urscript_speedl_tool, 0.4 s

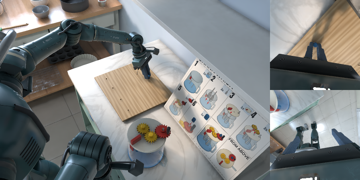R -79 604 215, 0 100 0, 25 0 -97, 110. L 67 858 892, 31 94 -17, -48 0 -88, 15. Base. Camera 1746, 0 74 68, 100 0 0

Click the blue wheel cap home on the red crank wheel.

speedl(in_tool([0.000, 0.000, 0.000, 0.00, 0.00, 0.00]), a=5) # right
rq_move(0) # right
speedl(in_tool([0.019, 0.007, -0.044, 0.00, 0.00, 0.00]), a=5) # left
rq_move(255) # left
set_base([0.000, 0.000, 0.000])
